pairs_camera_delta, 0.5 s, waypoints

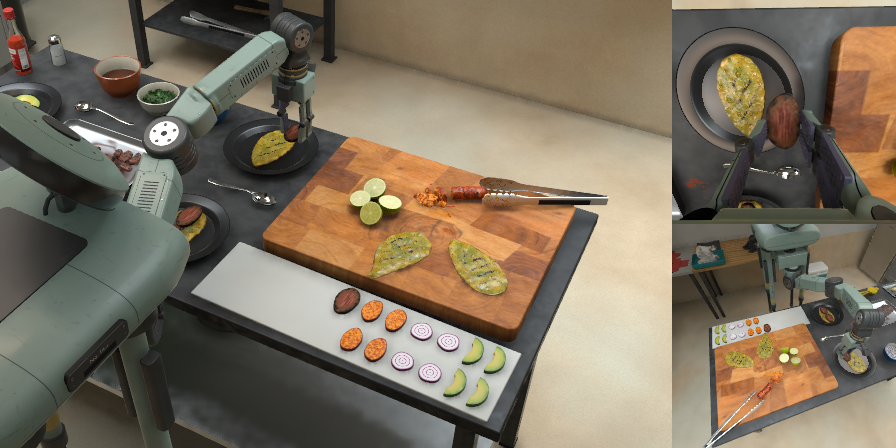R -95 -220 1961, -1 75 66, 88 32 -36, 40. Base. Camera 1228, 1 -75 -66

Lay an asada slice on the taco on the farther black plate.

position x=-68 y=+21 z=+43 rotation rx=+0.0 ry=-0.4 rz=-0.5 grip=-1 | base forward=+0 left=+0 turn_left=+0.0
